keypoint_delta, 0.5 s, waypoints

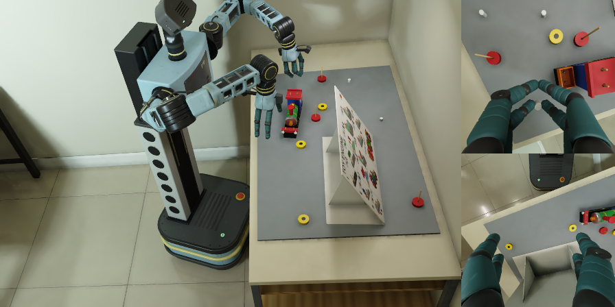R -15 1138 1212, 0 100 0, 37 0 93, 112, tips 19 -66 131, 19 66 131, -19 66 131, -19 -66 131. L 115 1300 1663, 19 98 -8, -42 1 -91, 0, tips 19 7 130, 19 -6 130, -19 -12 131, -19 13 131. Base. Camera 2213, -9 72 68, 99 13 0

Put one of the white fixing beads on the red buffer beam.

R500500499500500501500500501 L472453374464499484490500471t500498499i500503499m500506498r500493498 B500500500
